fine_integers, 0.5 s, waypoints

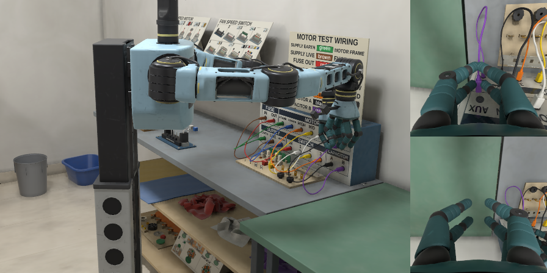R 575 -21 1017, 0 0 -100, -53 85 0, 20, tips 18 -18 131, 19 18 131, -19 18 131, -19 -18 131. L 597 170 954, 7 -12 -99, -52 84 -14, 0, tips 19 3 131, 19 -6 132, -19 -11 131, -19 11 131. Base. Camera 183 -1443 1437, -1 96 -27, 100 1 1
57527,-2103,101675,-8633,30186,-22,2016,1834,-1848,13110,1857,1788,13145,-1857,1828,13108,-1857,-1801,13096,59656,17004,95378,-8488,29772,-2062,0,1888,318,13112,1857,-597,13188,-1857,-1060,13054,-1857,1077,13057,0,0,0

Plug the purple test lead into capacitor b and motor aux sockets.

57533,-2090,101691,-8630,30184,-33,2040,1833,-1933,13087,1857,1778,13149,-1857,1841,13142,-1857,-1856,13166,60411,17890,95384,-8372,29826,-2071,0,1877,-2429,11305,1857,3357,10115,-1857,2556,10472,-1857,-2541,10474,0,4,-3
